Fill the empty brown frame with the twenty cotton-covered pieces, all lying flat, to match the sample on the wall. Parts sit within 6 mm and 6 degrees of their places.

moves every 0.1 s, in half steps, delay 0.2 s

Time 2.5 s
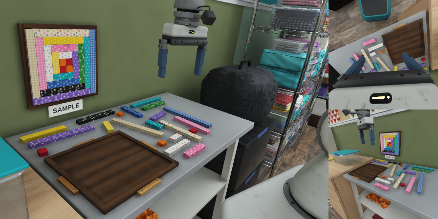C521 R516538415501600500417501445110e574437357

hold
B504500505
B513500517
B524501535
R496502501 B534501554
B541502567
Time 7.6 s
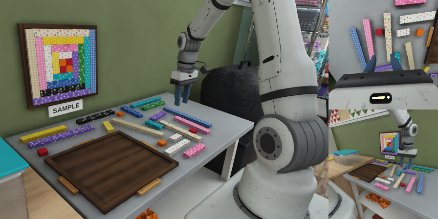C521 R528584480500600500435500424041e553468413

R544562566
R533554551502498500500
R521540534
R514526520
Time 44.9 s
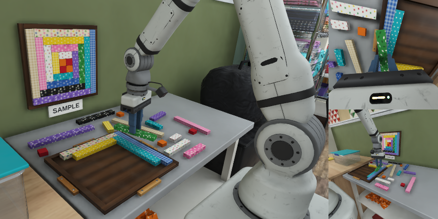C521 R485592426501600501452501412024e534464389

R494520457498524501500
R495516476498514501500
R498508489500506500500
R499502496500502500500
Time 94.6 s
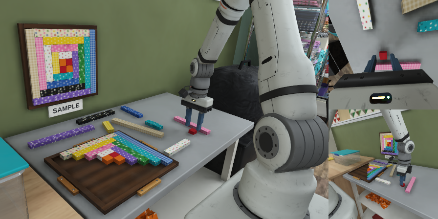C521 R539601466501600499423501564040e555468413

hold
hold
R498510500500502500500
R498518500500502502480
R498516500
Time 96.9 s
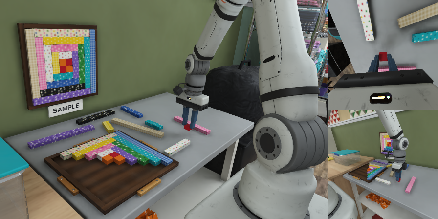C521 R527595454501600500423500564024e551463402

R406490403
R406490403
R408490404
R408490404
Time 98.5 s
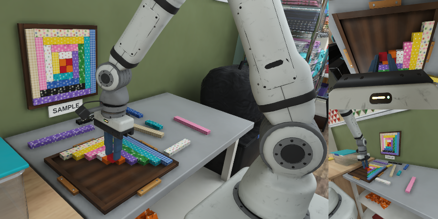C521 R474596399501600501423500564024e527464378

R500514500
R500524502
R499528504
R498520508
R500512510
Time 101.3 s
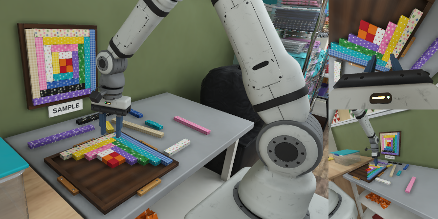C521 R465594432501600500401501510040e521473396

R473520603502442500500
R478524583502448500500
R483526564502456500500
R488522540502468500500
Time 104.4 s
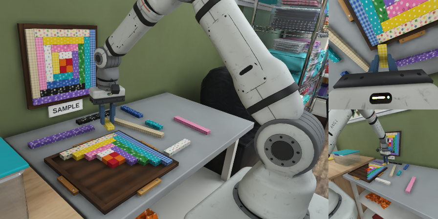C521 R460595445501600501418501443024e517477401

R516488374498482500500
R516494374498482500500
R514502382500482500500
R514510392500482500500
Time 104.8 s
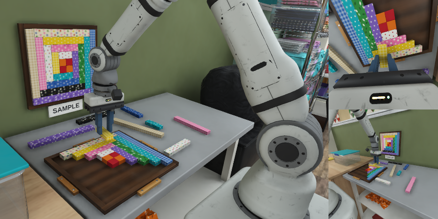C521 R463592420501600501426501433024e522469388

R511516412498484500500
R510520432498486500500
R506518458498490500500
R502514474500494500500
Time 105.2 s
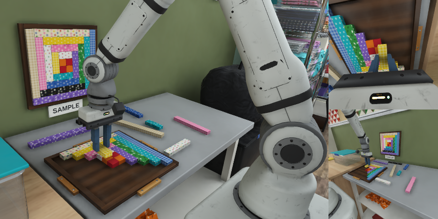C521 R465595402501600501434501425024e522467380

hold
hold
hold
hold
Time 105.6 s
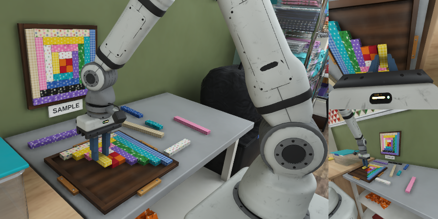C521 R465597398501600501436501423024e522467378

R500500500
R502506500
R502516500500498500500
R501524502
R501524506
R500516510
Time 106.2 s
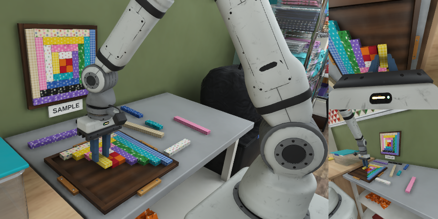C521 R465600399501600500437501423024e520468379

R499506512
R499500512
hold
hold
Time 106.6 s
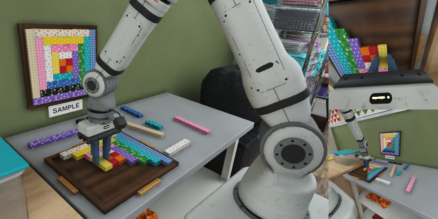C521 R465602401501600500437501422024e518469381

hold
R500500502502500500510
R500500502502500500509
hold
hold
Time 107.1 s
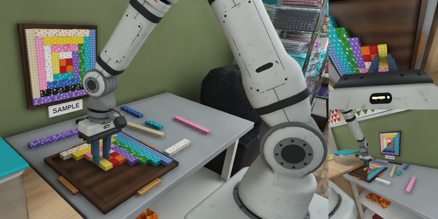C521 R465602401501600500437501423025e518469381

hold
hold
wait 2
R501486502500500500507
R504472509
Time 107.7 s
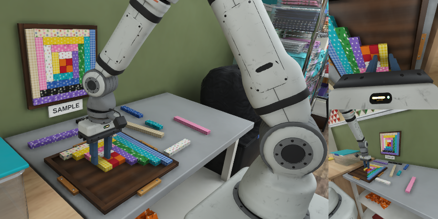C521 R465602401501600501437501423033e518469381

R515466530
R526470554
R542478582500498500500
R549484602
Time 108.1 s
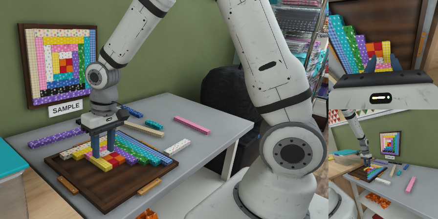C521 R468596407501600501437501422040e523467382

R557492614500498500500
R558498619
R559500621500498500500
R559500621
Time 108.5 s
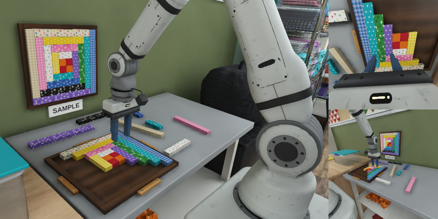C521 R479594428500600500438500422040e529466391

R559502623500498498500
R557508621
R554516616502498499500
R551522605
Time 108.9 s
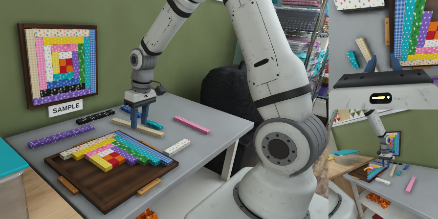C521 R490594453500600499439500421040e533470404

R543524586502498500500
R533526568
R520522544
R511516523
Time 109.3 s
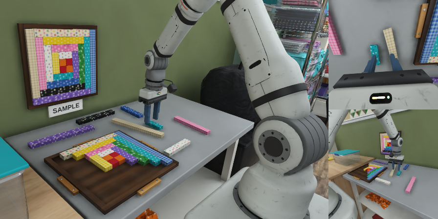C521 R500600472500600500440500420040e535475415

R504508509
hold
hold
R500500500
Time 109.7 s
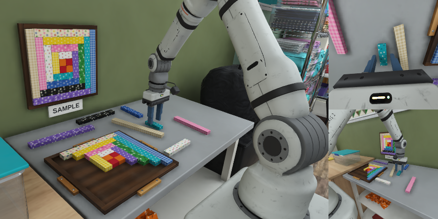C521 R501601474500600500440500420040e535477417

hold
R500504500
R500514500
R500518500500498498480
hold
R500502500500500500500
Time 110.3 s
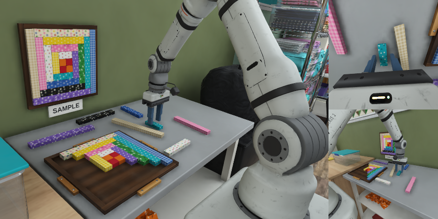C521 R501603474500600500440500420040e535478418

hold
hold
hold
R500500500500500500495
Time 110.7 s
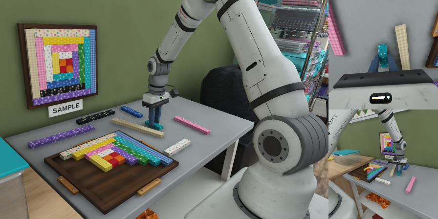C521 R501604474501600500440501420024e534478419

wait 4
R499486498500498500500
R498470491500492500500
R491460467500476500500
R483462440500460500500
R474468411500448500500
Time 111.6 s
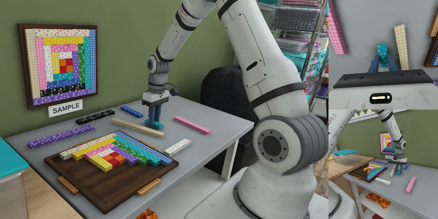C521 R500599471501600500446501416024e536475415

R469474390498440500500
R466480375498436500500
R465484370498436500500
R463488370500436500500
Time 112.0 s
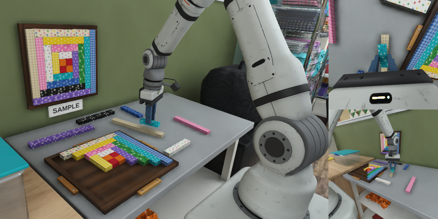C521 R495594454501600500477501403024e536468402

R463488370498436500500
R463492370498436500500
R465496370498436500500
R466504377498436501500
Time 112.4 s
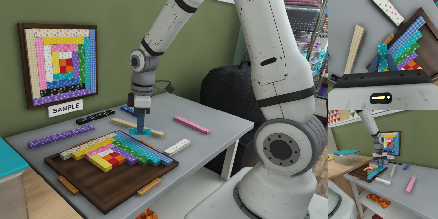C521 R488592428501600501522500402024e535463388

R468510385498438501500
R473518405498444500500
R480522427498452500500
R486520456498466500500
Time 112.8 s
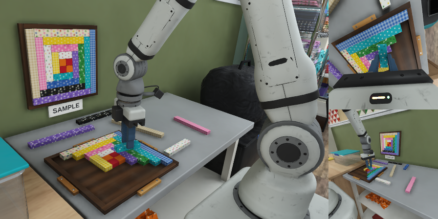C521 R481593402501600501565500424024e533462378

R492516473500480502500
R495508488500490502500
R499502496
hold
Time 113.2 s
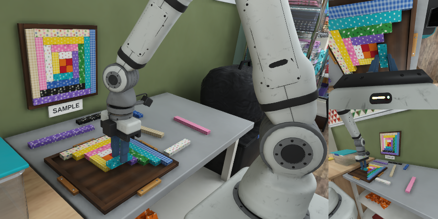C521 R479597395501600501577500436024e530463376

hold
hold
R500512500
R500524502
R499526504
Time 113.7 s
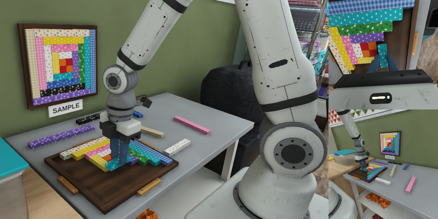C521 R479597395500600500577500437024e529463377

R498520508
R499510512
R499504514
hold
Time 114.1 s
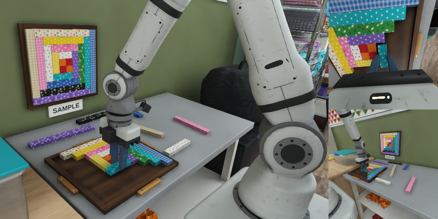C521 R479601396501600500577500437024e526465379

hold
hold
R499500504502502500510
R499500504502502500509
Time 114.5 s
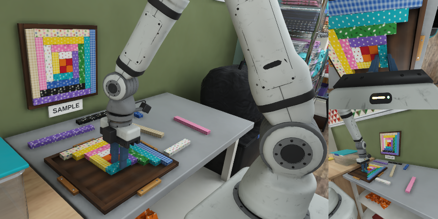C521 R479602398501600500577499437024e526465379

hold
hold
hold
hold
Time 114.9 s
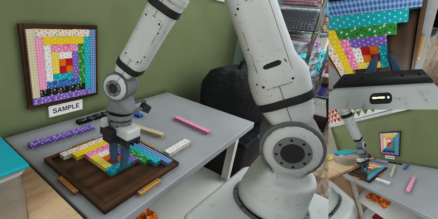C521 R478602398500600500577500436033e526465379

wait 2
R502486500500500500507
R507472504
R522466518500498500500
R542470533
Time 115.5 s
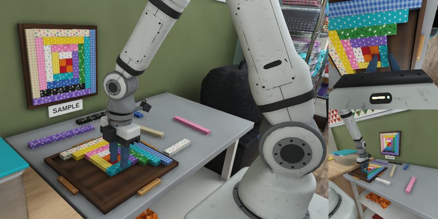C521 R479599398500600501577500436036e528464378

R560478549
R574484559
R583492567
R586498570
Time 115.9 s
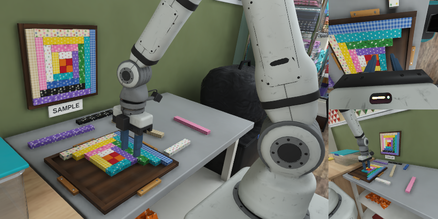C521 R492594409500600500577500437040e537460380

R588502572
R588506570500498498500
R584514570
R578522562
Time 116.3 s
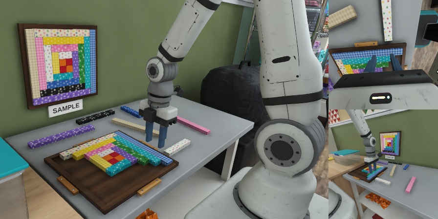C521 R507594421500600500578500437040e545459385

R564526550
R548526538
R531522526
R519516517
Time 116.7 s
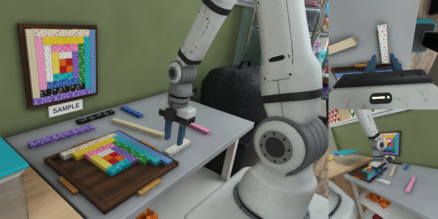C521 R520599432500600499578499437040e548460393

R508508508
hold
hold
hold
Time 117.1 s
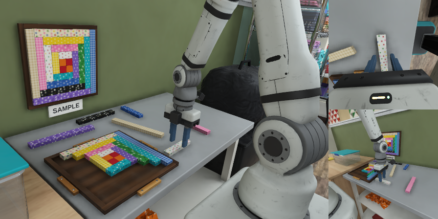C521 R523601434501600500578499437040e548461396

R500510500
R500518502500498500480
R500518502
hold
hold
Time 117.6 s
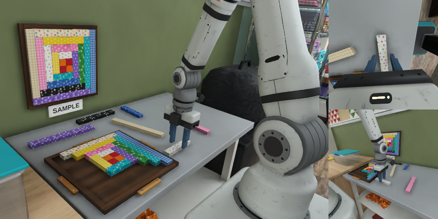C521 R523604434501600500578499438039e546463398

hold
hold
R500500500502500500495
hold
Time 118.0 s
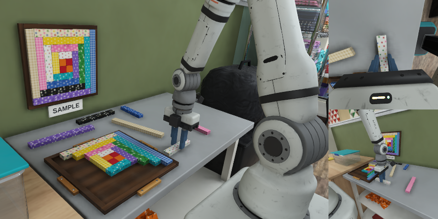C521 R522604434501600500578499438024e546463398

hold
R499484498500504500500
R493470494500508500500
R476460482500524500500
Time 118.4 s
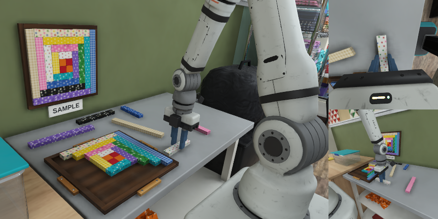C521 R522603434501600500578500437024e546462397

R456464469498540500500
R431468455498554500500
R415474445500562502500
R402482435500566502500
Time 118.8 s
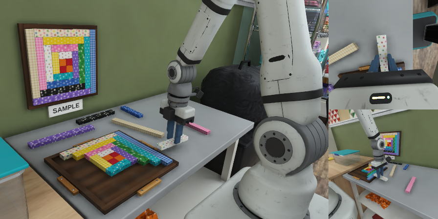C521 R514596428501600500560500420024e547459389

R399486433500568502500
R397488432498568501500
R397488432498568501500
R397492432498568501500
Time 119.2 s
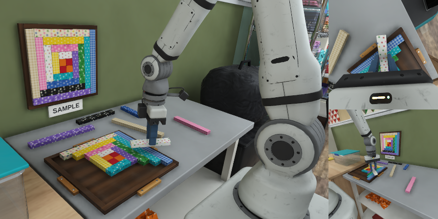C521 R495593416501600501518501402024e540460383

R397498432500568502500
R402506435500568502500
R411512442500566502500
R427520454498558501500
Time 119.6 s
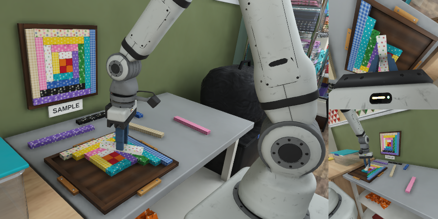C521 R474592402501600501471501404024e530463378

R443522464498550500500
R462520477498536500500
R479514487500522502500
R491508494500510502500
